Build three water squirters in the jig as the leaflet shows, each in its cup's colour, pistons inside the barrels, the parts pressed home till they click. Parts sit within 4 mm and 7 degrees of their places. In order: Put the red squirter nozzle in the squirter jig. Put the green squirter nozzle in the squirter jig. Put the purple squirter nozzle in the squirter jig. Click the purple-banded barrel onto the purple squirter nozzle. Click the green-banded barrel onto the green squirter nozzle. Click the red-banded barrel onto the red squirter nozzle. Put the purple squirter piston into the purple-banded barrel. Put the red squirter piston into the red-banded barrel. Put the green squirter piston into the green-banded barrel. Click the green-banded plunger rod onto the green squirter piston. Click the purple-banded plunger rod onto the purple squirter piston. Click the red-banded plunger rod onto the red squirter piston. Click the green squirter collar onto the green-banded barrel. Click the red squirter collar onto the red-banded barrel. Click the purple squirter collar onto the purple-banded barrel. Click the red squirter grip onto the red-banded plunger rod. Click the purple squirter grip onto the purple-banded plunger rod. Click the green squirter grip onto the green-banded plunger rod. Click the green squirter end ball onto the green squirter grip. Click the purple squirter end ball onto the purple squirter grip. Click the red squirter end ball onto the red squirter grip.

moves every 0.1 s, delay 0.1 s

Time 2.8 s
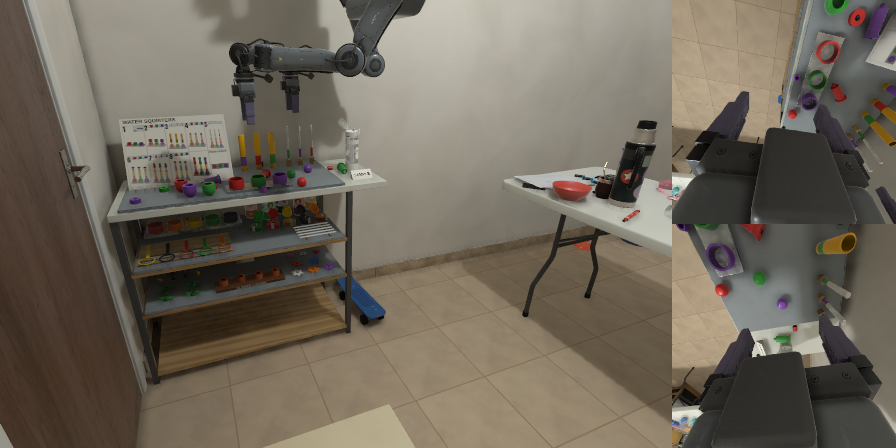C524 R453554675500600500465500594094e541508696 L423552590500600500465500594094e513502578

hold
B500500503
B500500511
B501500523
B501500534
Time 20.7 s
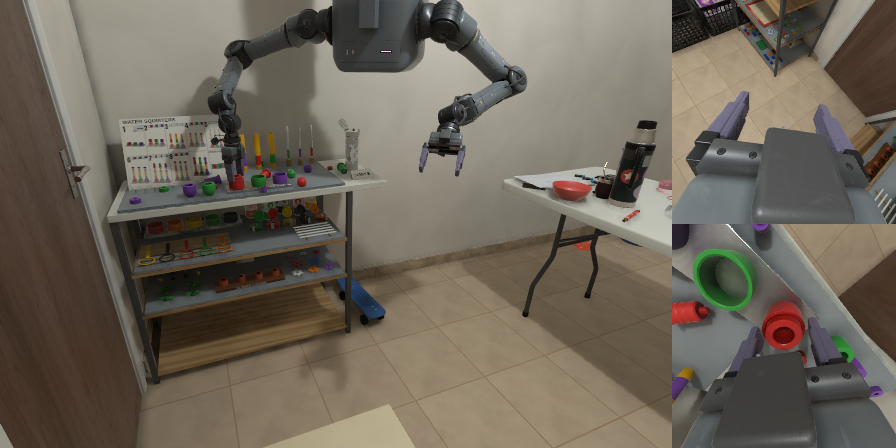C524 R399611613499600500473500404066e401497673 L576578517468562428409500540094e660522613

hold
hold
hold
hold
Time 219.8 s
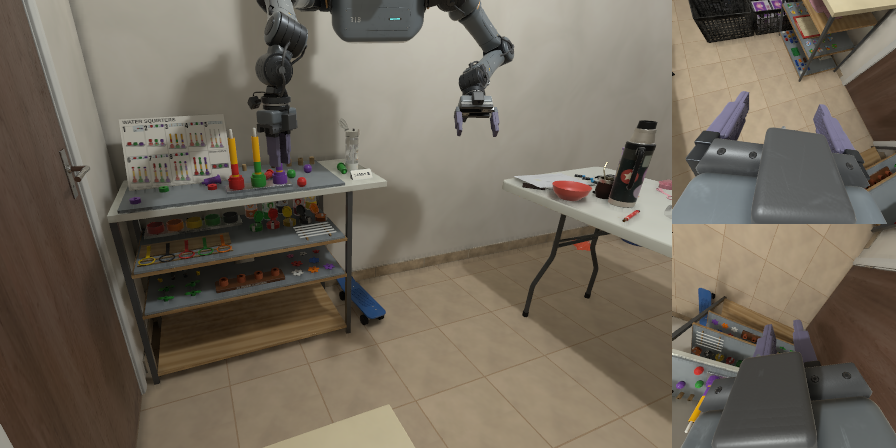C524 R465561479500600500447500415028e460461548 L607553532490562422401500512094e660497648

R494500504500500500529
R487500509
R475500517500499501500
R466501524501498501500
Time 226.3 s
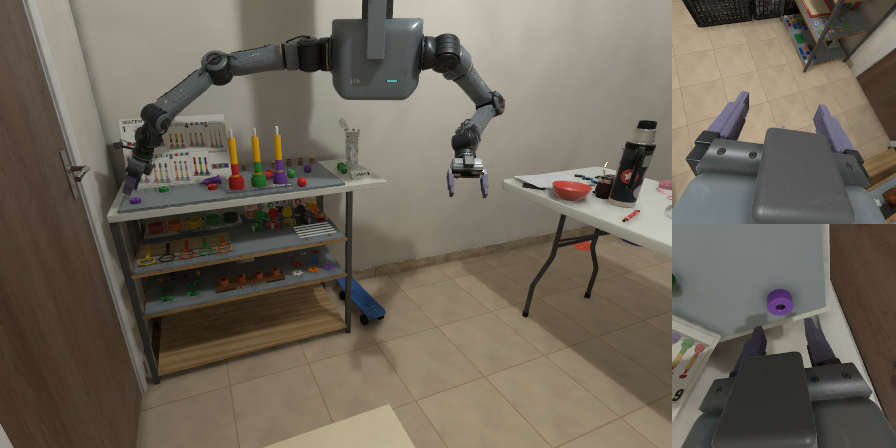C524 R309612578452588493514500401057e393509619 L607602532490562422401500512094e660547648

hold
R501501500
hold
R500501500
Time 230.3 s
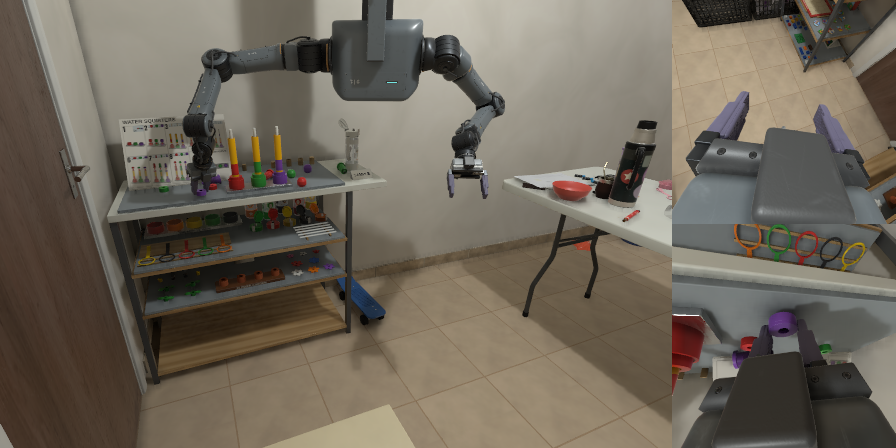C524 R368619595469588536425500434037e392506622 L607603532490562422401500512094e660547648

hold
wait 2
R499502500
R499504500
R500505500
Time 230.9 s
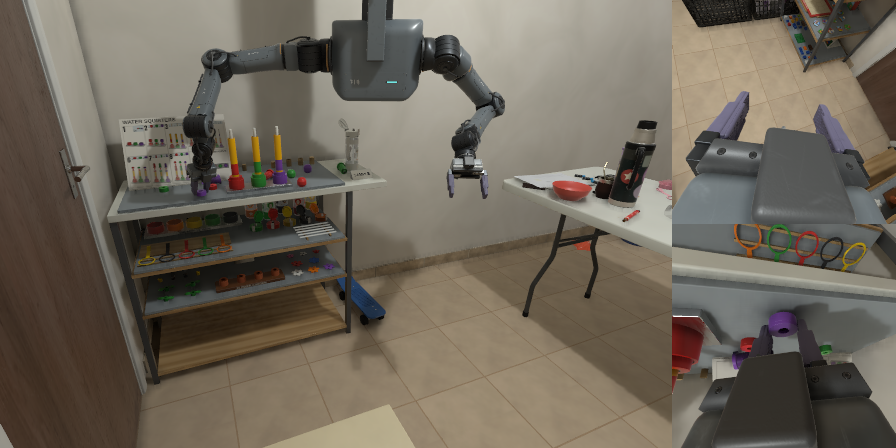C524 R367619595469588536425500434037e392507622 L607603532490562422401500513094e660547648

R500504500501500500520
hold
R500501500
hold
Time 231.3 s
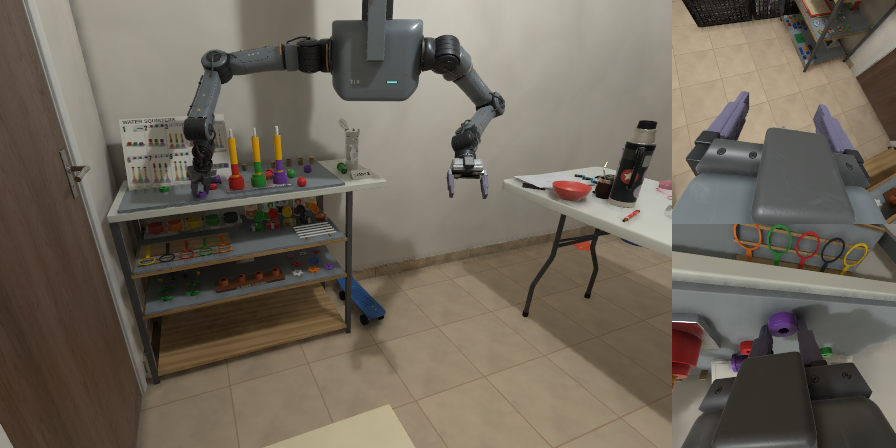C524 R367621595469588536425500434037e393507620 L607603532490562422401500513094e660547648

R500501500
hold
hold
hold
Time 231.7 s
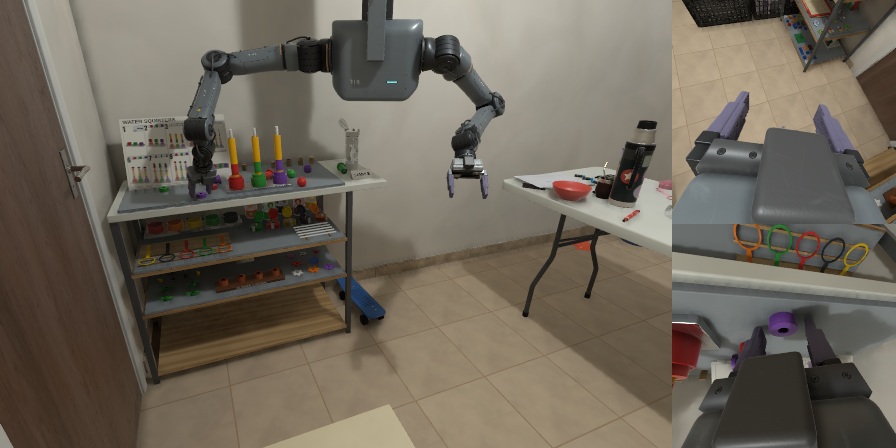C524 R367621595469588536425500434057e393508620 L607603532490562422401500513094e660547648

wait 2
R500493500
R499485500
R496474497499499499500
R490466492497499498500
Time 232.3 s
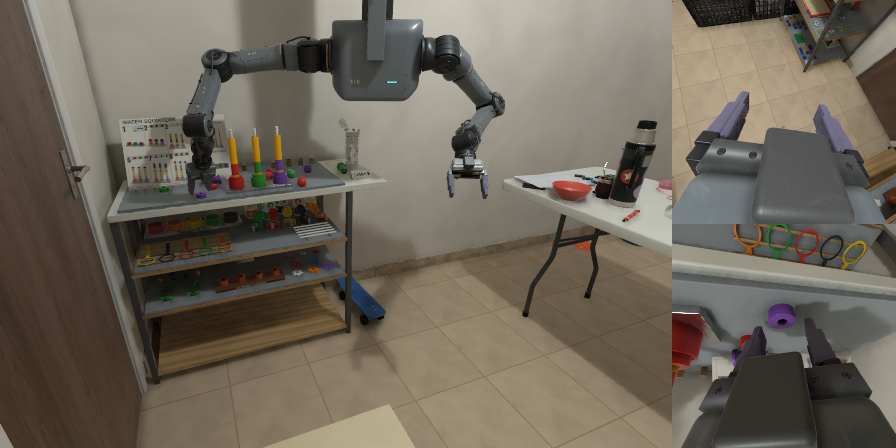C524 R367617595469588536425500434057e392506622 L607603532490562422401500513094e660547648

R479469484496498496500
R468477476494497495500
R461487472492497494500
R457495475492497493500
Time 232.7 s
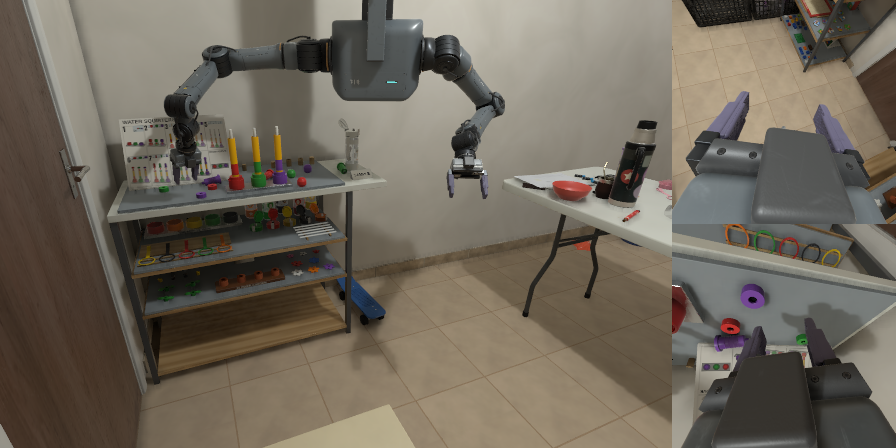C524 R356604586474592528427500432057e392503627 L607603532490562422401500513094e660547648

R454499483493497493500
R453500493492497494500
R457501511492496494500
R465502528493496493500
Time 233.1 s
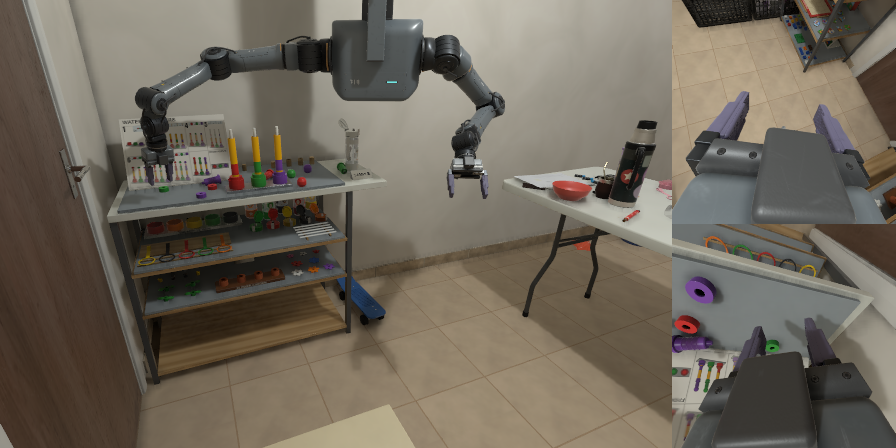C524 R337604580484597516430500428057e393505618 L607603532490562422401500513094e660547648

R475502540493497493500
R484502546492497493500
R491505550493497493500
R496509547494497494500
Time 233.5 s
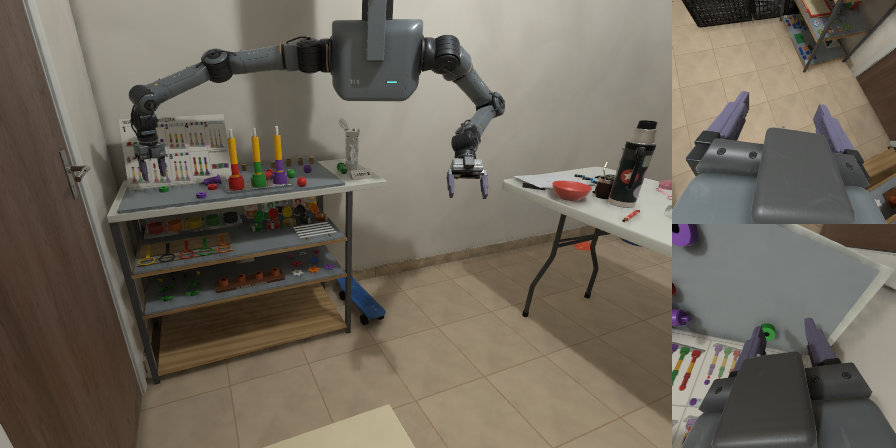C524 R327604594494600506434500425057e392506621 L607603532490562422401500513094e660547648

R498516535496498496500
R499520522498499498500
R500518509
R500513502
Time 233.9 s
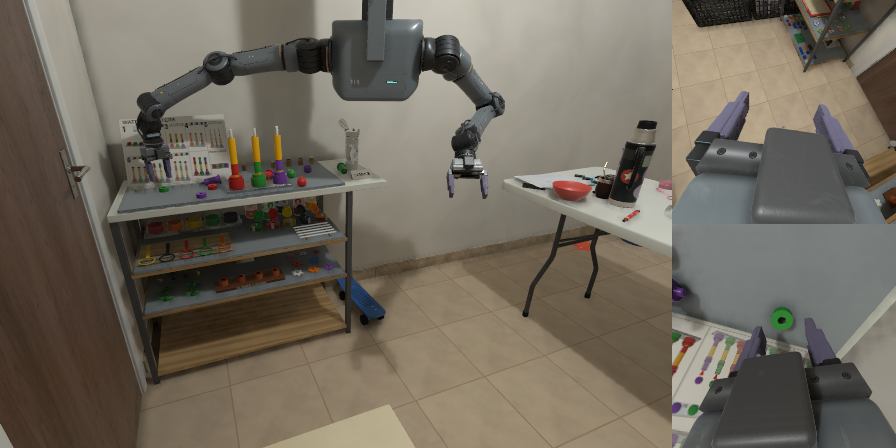C524 R325612611501600500437500423057e392509627 L607603532490562422401500513094e660547648

R500507500
hold
hold
hold
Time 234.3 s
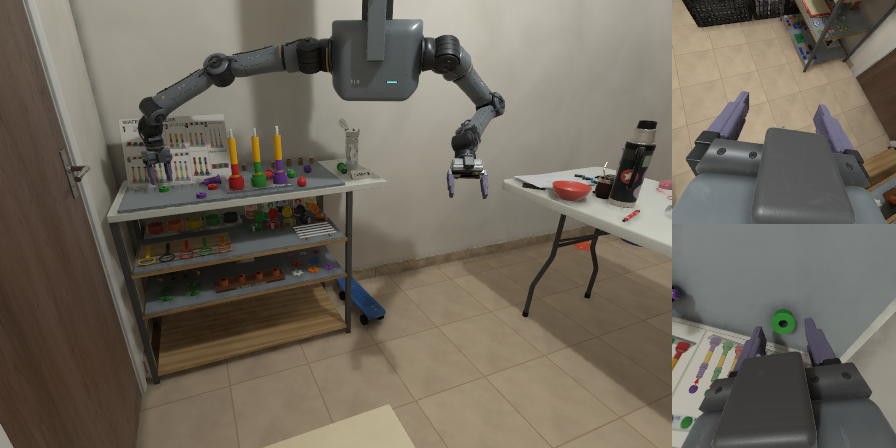C524 R325614611500600500436500423057e392510626 L607603532490562422401500513094e660547648

hold
R500503500
R500508500
R500514500e502503496
R500518500e502507494
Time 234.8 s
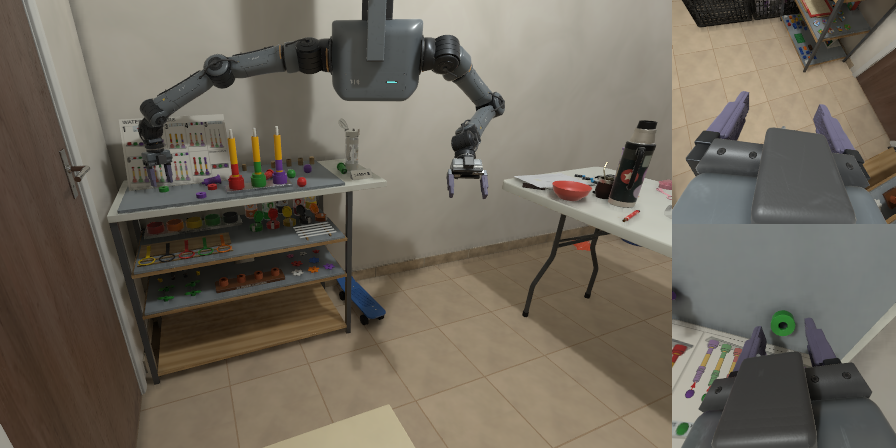C524 R325616611500600500436500423057e393511626 L607603532490562422401500513094e660547648

R501515500e502509496
R500510501500500501460
R499505500500500501460
R500502500500500500460
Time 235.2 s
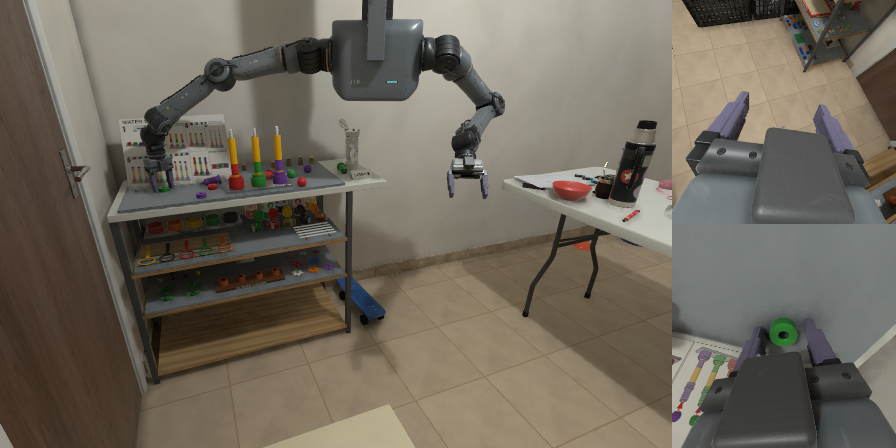C524 R325622611500600500436500423057e393514624 L607603532490562422401500512094e660547648

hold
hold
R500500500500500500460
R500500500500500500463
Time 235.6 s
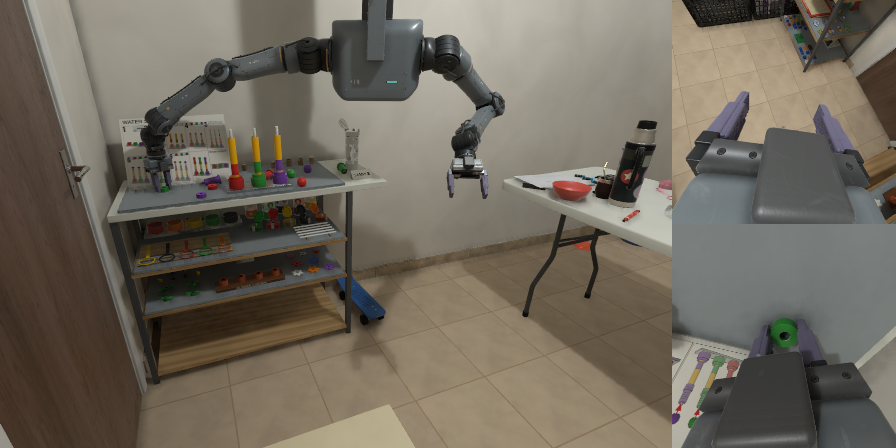C524 R325623611500600500436500423037e393515624 L607603532490562422401500513094e660547648

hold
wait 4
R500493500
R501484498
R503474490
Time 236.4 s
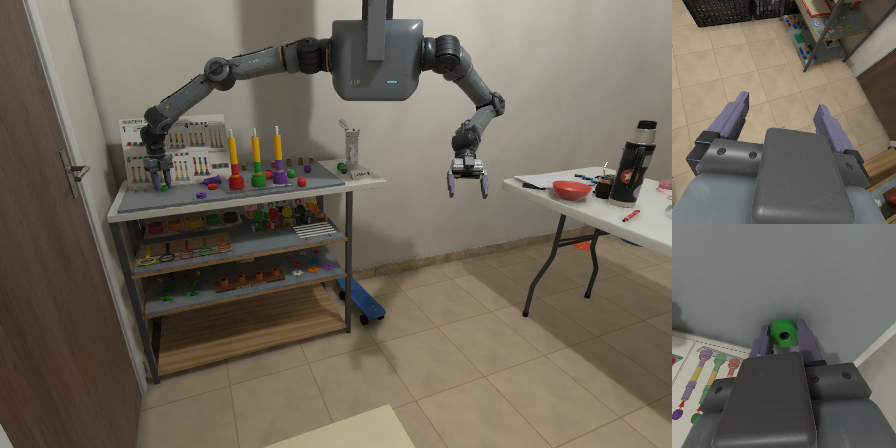C524 R325622611500600500437500423036e393514624 L607603532490562422401500513094e660547648

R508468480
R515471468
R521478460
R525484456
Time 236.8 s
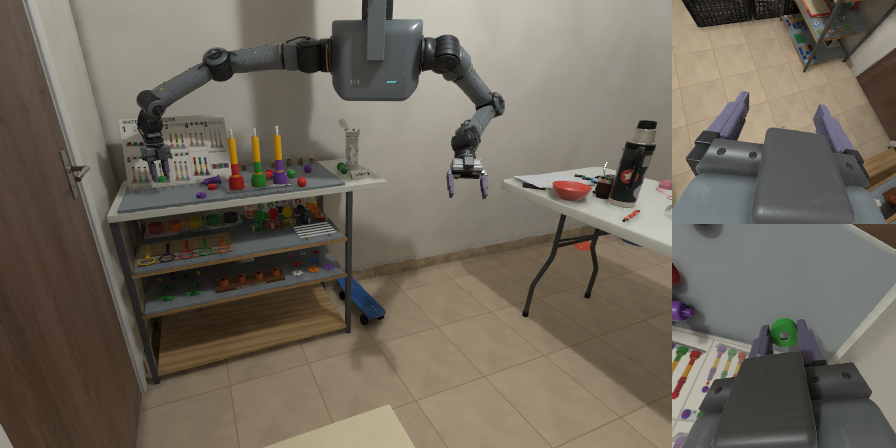C524 R330608600500600499436499423037e392506629 L607603532490562422401500513094e660547648

R527489455
R529492456
R532494458
R536494461
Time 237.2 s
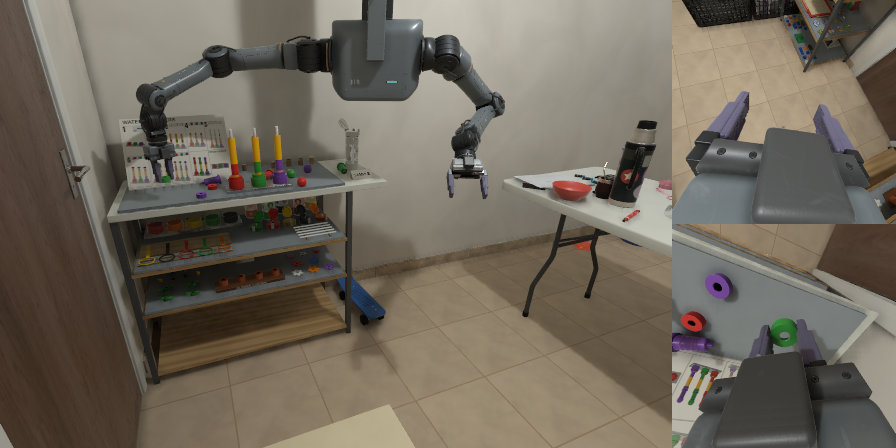C524 R343603581500600500436500423036e392503628 L607603532490562422401500512094e660547648

R539494464
R541494468
R544493472
R547493477
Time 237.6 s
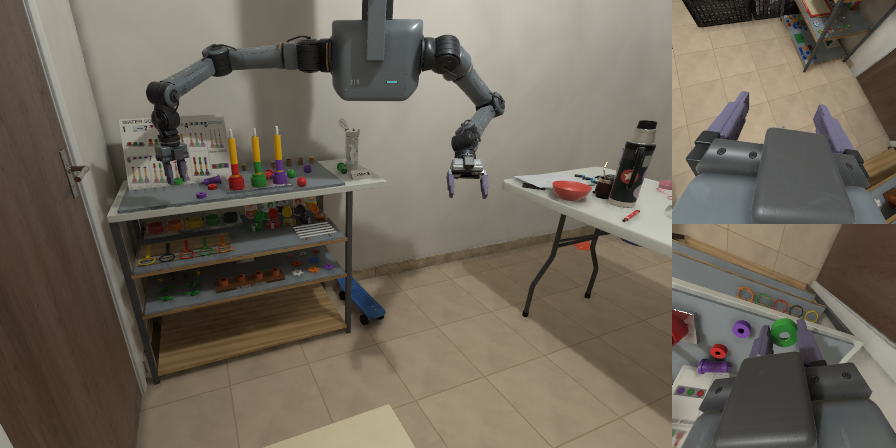C524 R361601567500600500436500423036e392502627 L607603532490562422401500512094e660547648

R549494482
R550494487
R552494492
R553494496
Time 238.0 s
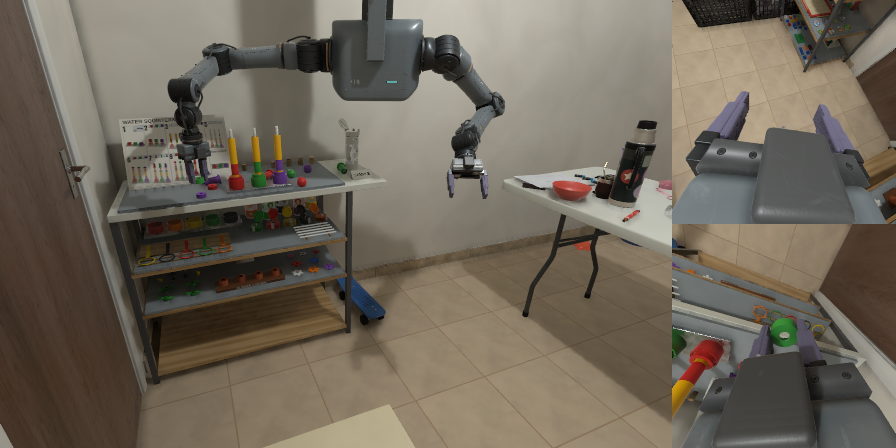C524 R384598560499600500436499423036e392502628 L607603532490562422401500512094e660547648

R553494500
R552494504
R551495506
R549495507
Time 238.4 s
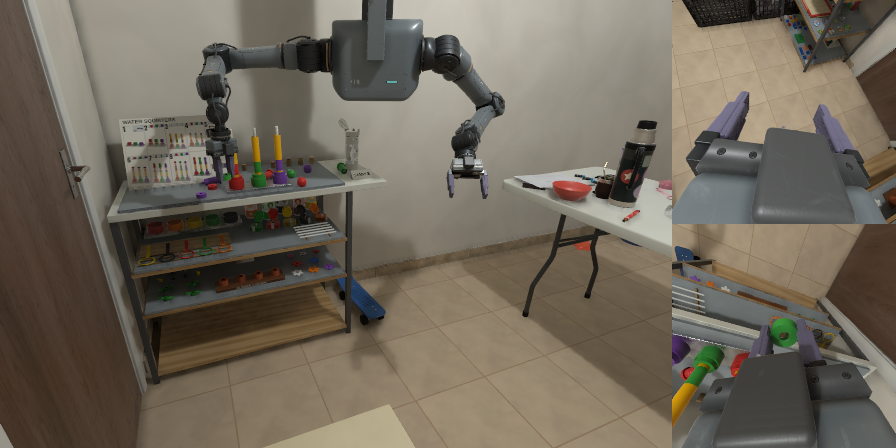C524 R407595562500600500436499423036e392501629 L607603532490562422401500512094e660547648

R545496508
R532497507
R519498505e499497495
R509499503
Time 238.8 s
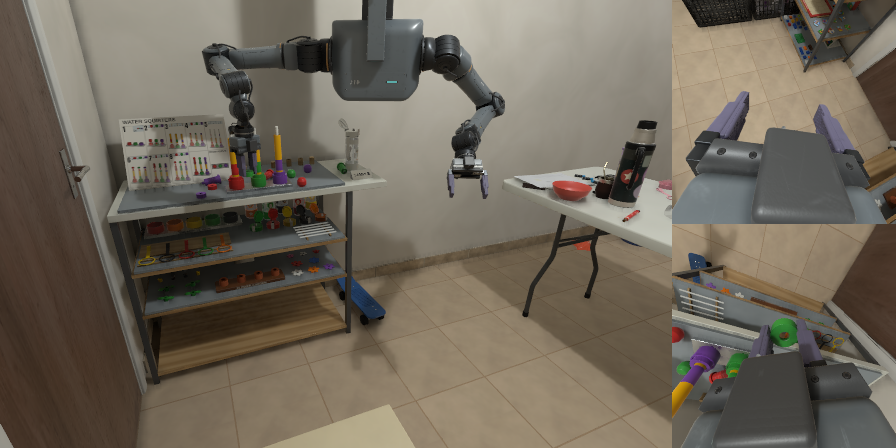C524 R423593565500600499436499423036e392502627 L607603532490562422401500512094e660547648

hold
hold
hold
hold
R499496500 L500497500
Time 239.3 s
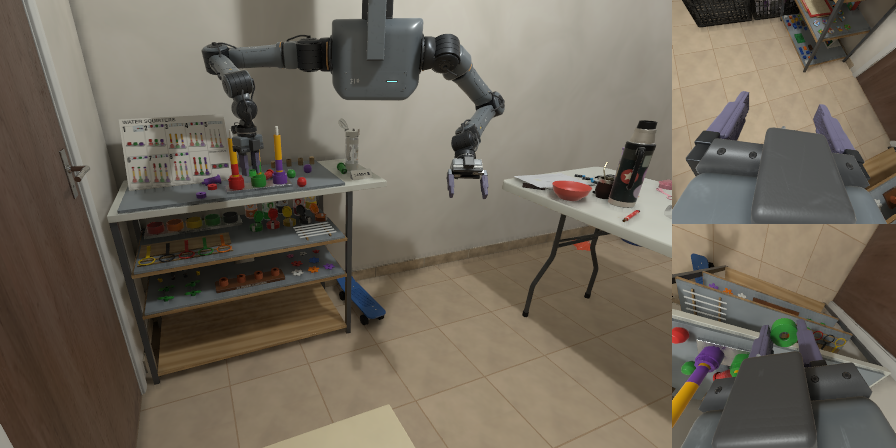C524 R426593566500600500436500423036e392501626 L607603532490562422401500512094e660546648

R500491500e500491499 L500491500e501493500
R500485500e500483498 L500485500e500485500
R500479499e500479499 L500480500e500479500
R500476500e500478500 L500475500e501477500
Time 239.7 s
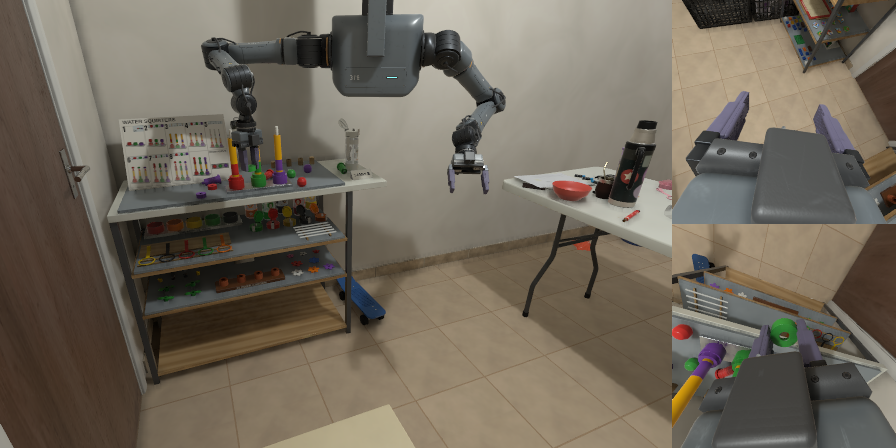C524 R425588566500600500436500423036e392497626 L607598532490562422401500513094e660543648

R500475500e500479500 L500474500e502477499
R500477500e500480500 L500478500e501479499
R500480500e500480500 L500480500e500481500
R500482500e500481500 L500482500e499482500
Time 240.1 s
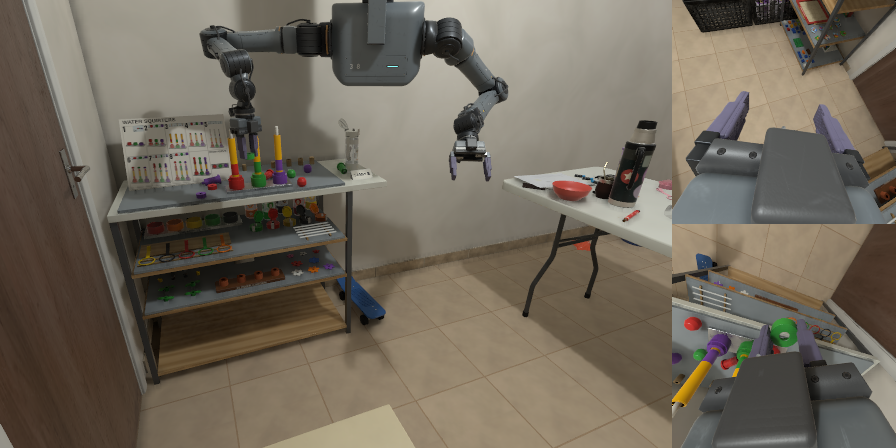C524 R425578566500600500436500423036e392488626 L607588532490562422401500513094e661533648

R500481500e500481500 L500481500e499481500
R500480500e500480500 L500480500e500480500
R500480500e500480500 L500480500e500480500
R500481500e500480499 L500481500e500481500
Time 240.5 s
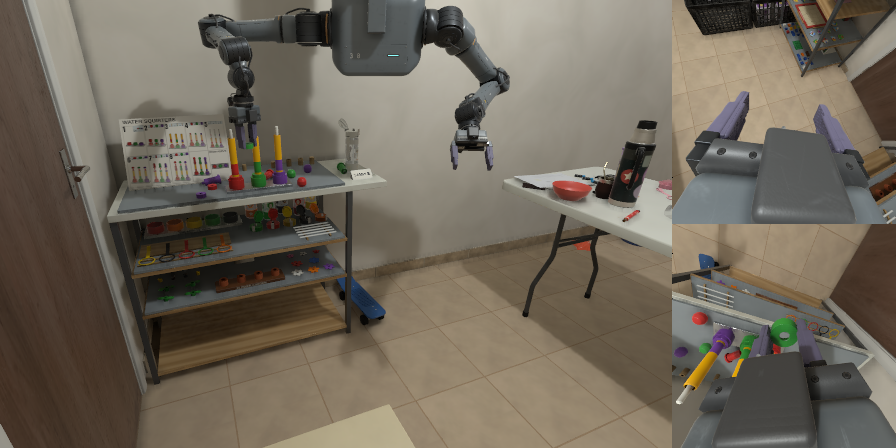C524 R425568566500600500436500423036e392479626 L607578532490562422401500512094e661524648

R500482500e500481499 L500482500e499481500
R500480500e500480500 L500480500e500480500
R500481501e500480500 L500480500e500481500
R500481500e500482500 L500482500e500482500
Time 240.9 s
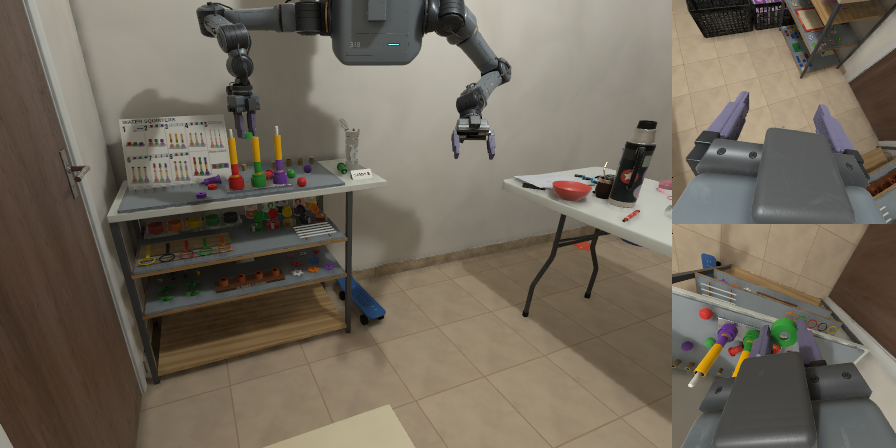C524 R425559566500600500436500423036e392470626 L607569532490562422401500513094e661515648

R500483500e500483499 L500484500e499482500
R500488500e500482498 L500487500e497483500
R500494500e500488498 L500493500
hold
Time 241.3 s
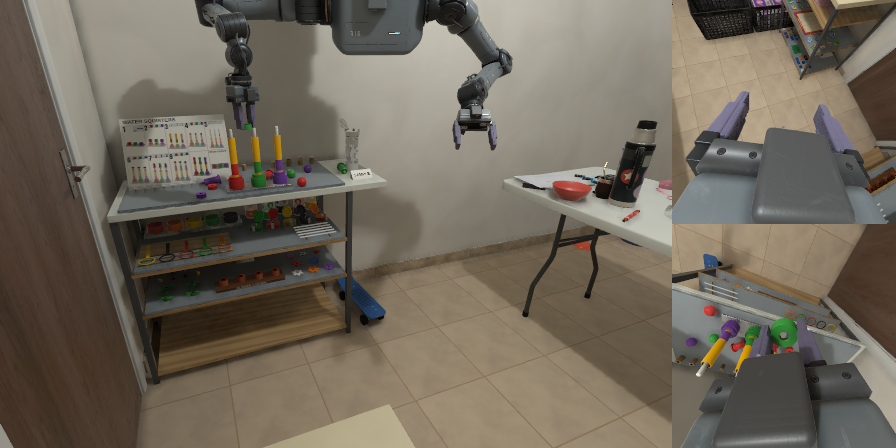C524 R425553566500600500436500423036e392462626 L607563532490562422401500513094e660507648

L500500500
hold
hold
hold
B501501497
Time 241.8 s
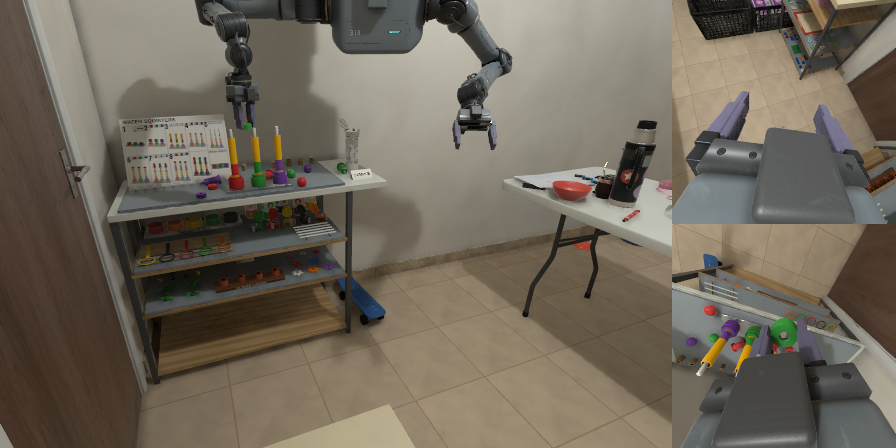C524 R425553566500600500436500423036e392461626 L607563532490562422401500513094e660507648

B503503488
B506506475
B510509463
B513512453
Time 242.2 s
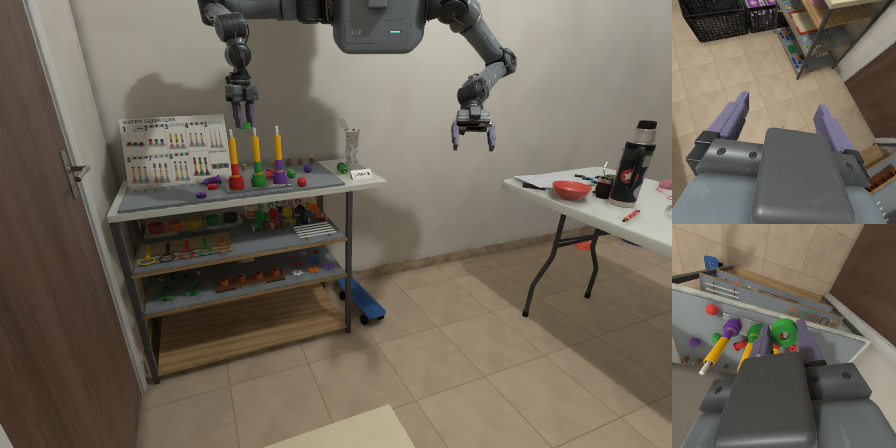C524 R424553570500600500432500426036e393461630 L603563526486562423402500518094e662507642

B515514444
B517516436
B519517431
B520517427
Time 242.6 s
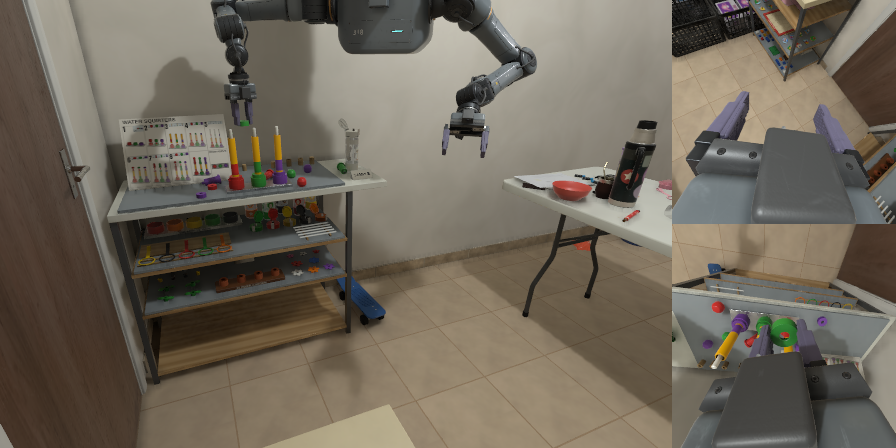C524 R420553584500600500420500440036e399461648 L588563508472562427406500535094e666507613

B520517425
B520518426
B520517429
B518516434
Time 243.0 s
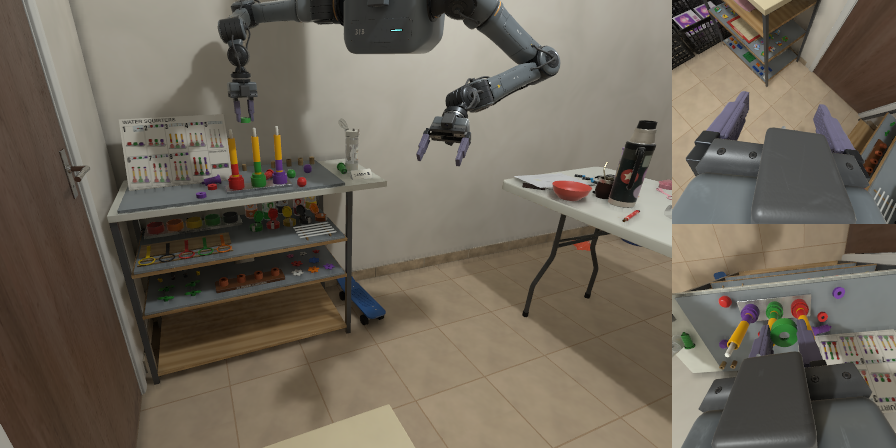C524 R418553600500600500410500457036e413461669 L567563492458562434415500553094e665507575

B516514440
B514513448
B511511458
B508508469
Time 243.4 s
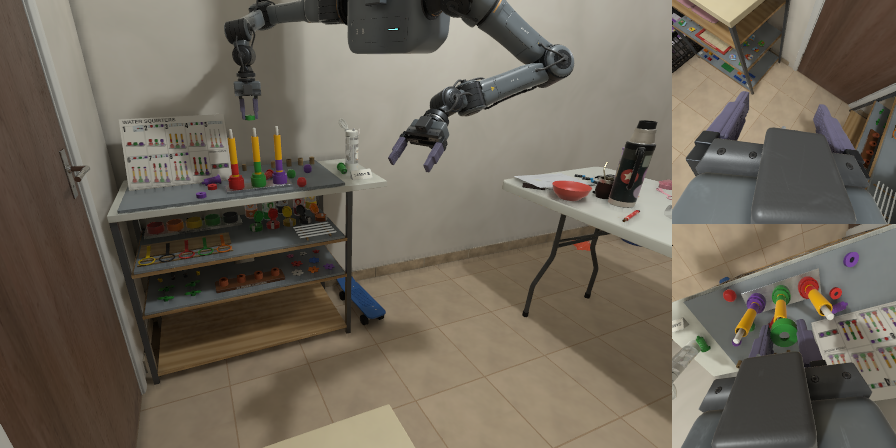C524 R419553616500600500403500477036e427461684 L543563480446562444428500570094e657507543

B505504481
B502501492
hold
hold
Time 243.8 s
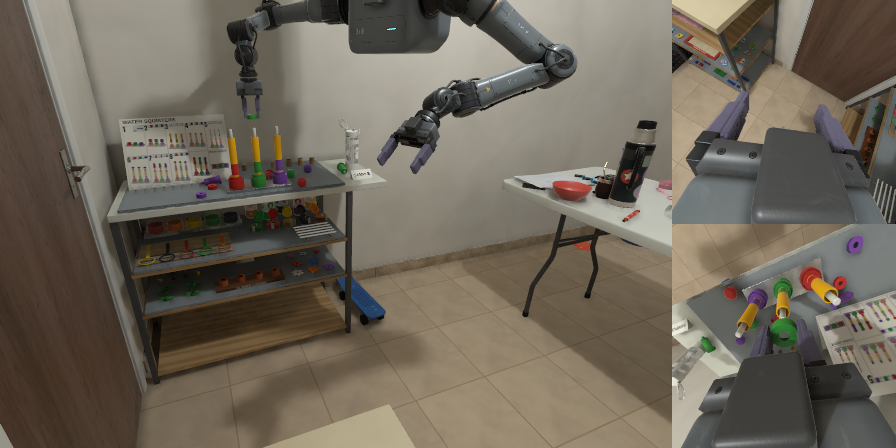C524 R420553621500600500402500481036e432461688 L537563478443562447432500573094e653507533

hold
hold
R500496501
R500493501
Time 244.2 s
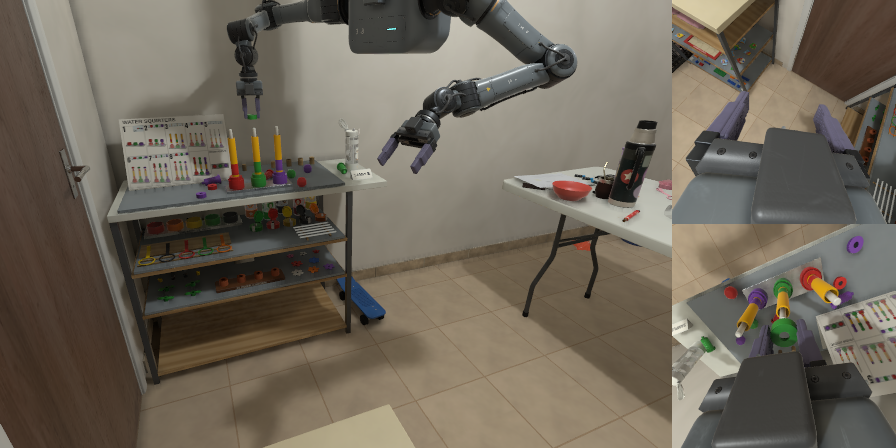C524 R420553621500600500402500481036e432461688 L537563478443562447432500573094e653507533

R499497501
R499503501
R500507501
R501508501
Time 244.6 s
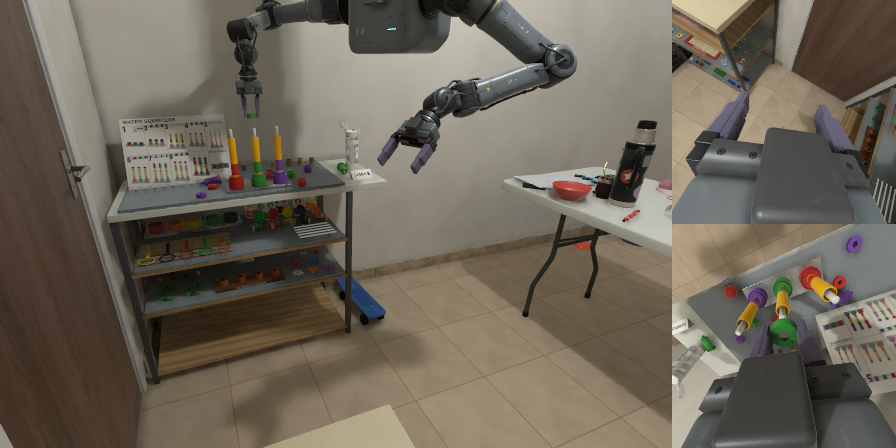C524 R420552621500600500402500481036e433461689 L537563478443562447432500573094e653507533

hold
hold
hold
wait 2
R500506499495500499500
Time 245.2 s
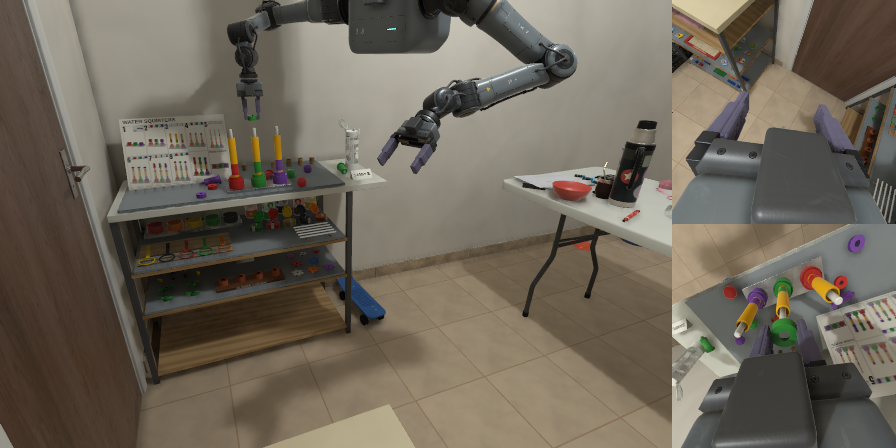C524 R420554621500600500402500481036e433461689 L537563478443562447432500573094e653507533

R501513499490500498500
R501518500486500498500
R501521499484500498500
R500519499487500499500
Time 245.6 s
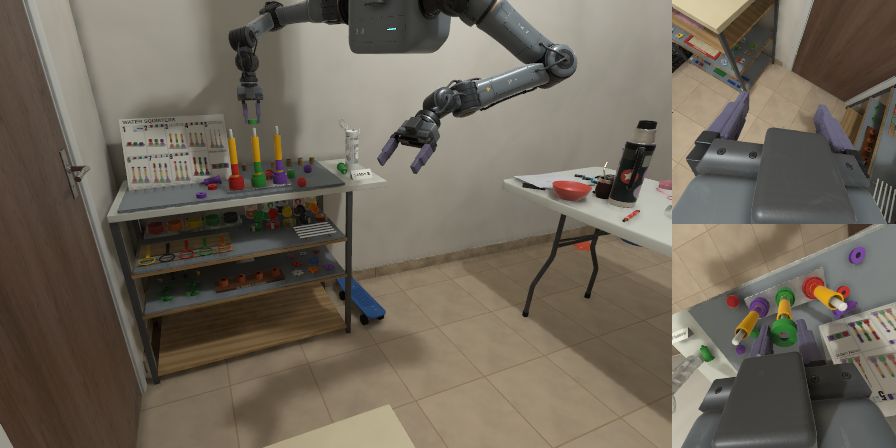C524 R420559621503599487402500481036e437461694 L537563478443562447432500573094e653507533

R499517500492500499500
R499514502496500499500
R500512505
R500508504
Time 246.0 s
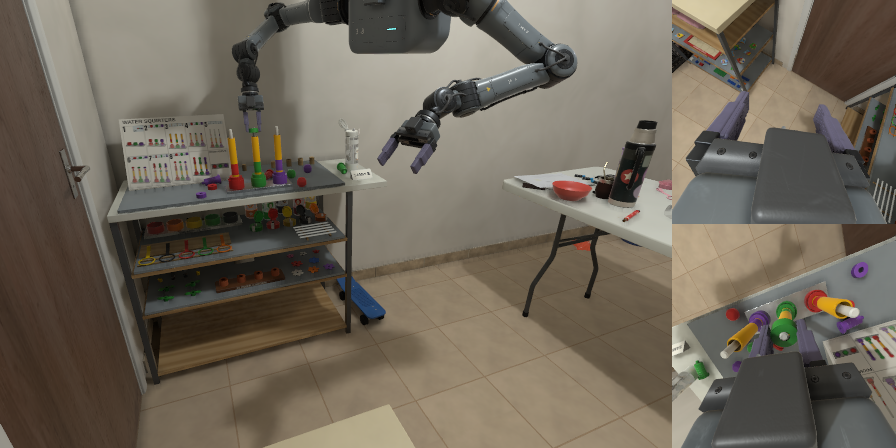C524 R420566621505596474402500481036e441461698 L537563478443562447432500573094e653507533

R500506501
R500503499
R500501498
R501500497503500501500
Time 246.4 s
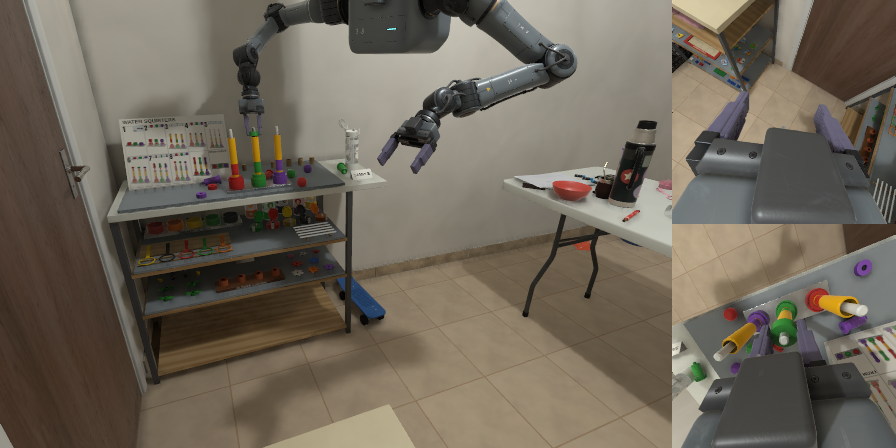C524 R420570622505596474402500481036e440462697 L537563478443562447432500573094e653507533

R501501496507500501500
R500502497512500502500
R499502499516500502500
R500503500514500502500
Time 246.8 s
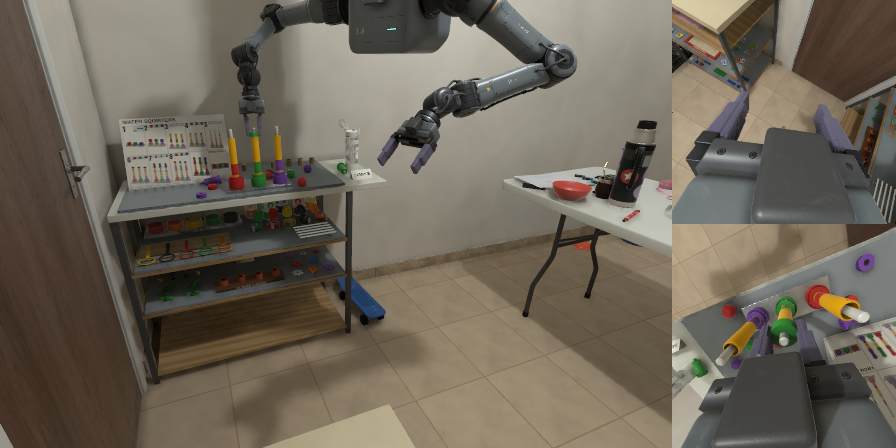C524 R420570621504598481402500481036e436463692 L537563478443562447432500573094e653507533

R500504501510500502500
R500504502506500501500
R500503502
R500502501
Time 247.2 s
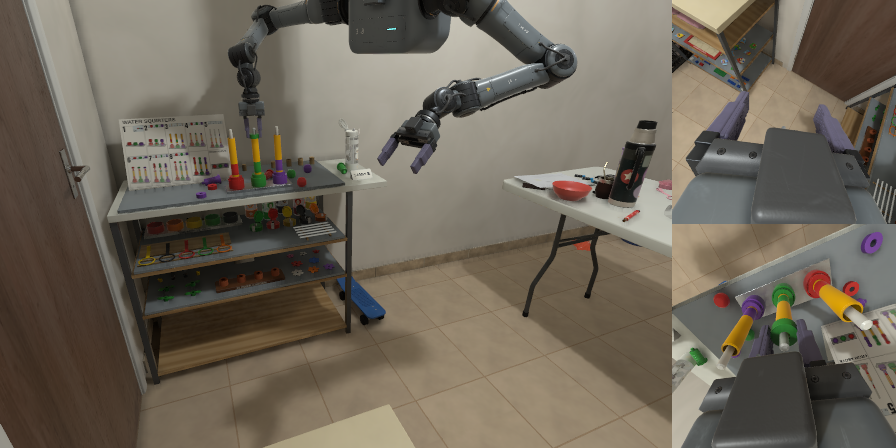C524 R420572621500600500402500481036e430465684 L537563478443562447432500573094e653507533

hold
hold
hold
hold
R500502500
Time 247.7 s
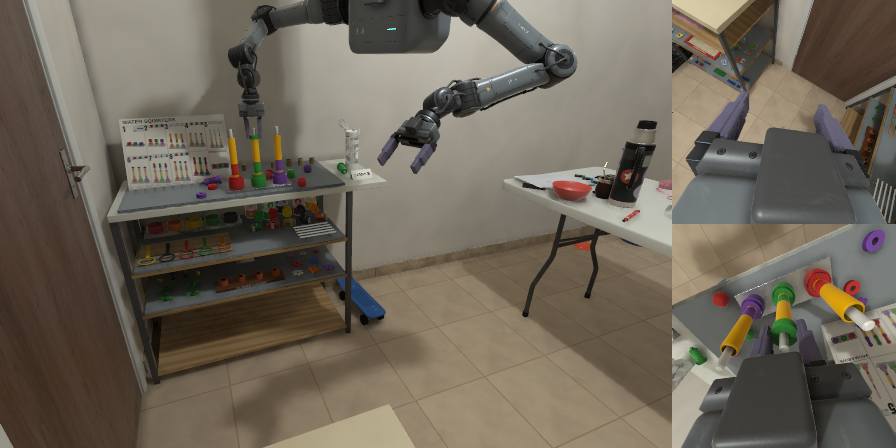C524 R420572621500600500402500481036e429465684 L537563478443562447432500573094e653507533

R500505501
R502508502
R503512503
R504515504
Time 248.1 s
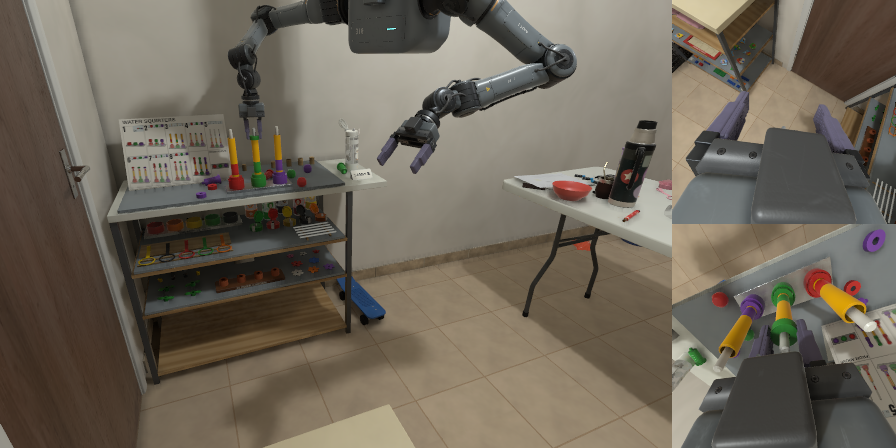C524 R420573621500600500402500481036e429465684 L537563478443562447432500573094e653507533

R505518504
R505518503
R504513502
R503506501
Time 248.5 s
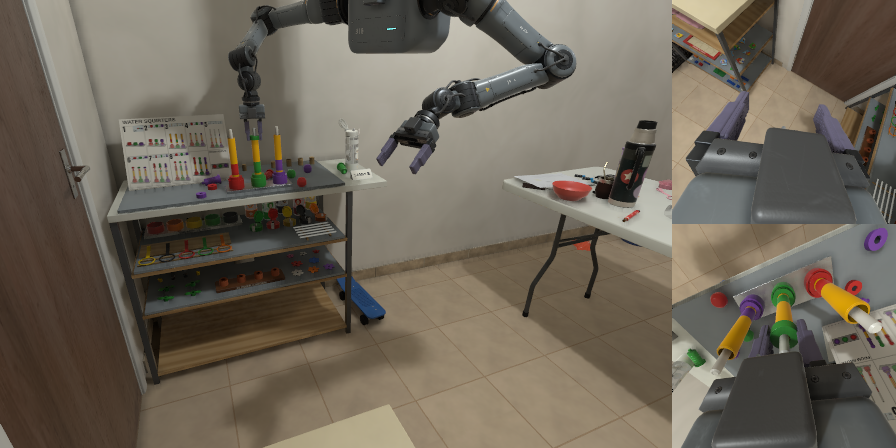C524 R420574622500600499402500481037e429466684 L537563478443562447432500573094e653507533

R501499499
R500496499
R499493499
R499491499
